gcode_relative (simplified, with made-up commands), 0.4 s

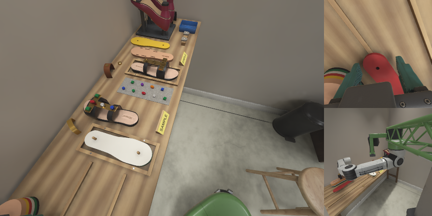R 530 473 56, -13 -6 -99, -91 -39 14, 68. Base. Head -28 60. Camera 501 164 449, 44 -23 -87, -47 -88 0

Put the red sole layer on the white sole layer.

G91 G1 X-39.6 Y50.8 Z0.4 A-0.7 B2.0 C18.2 S68.0
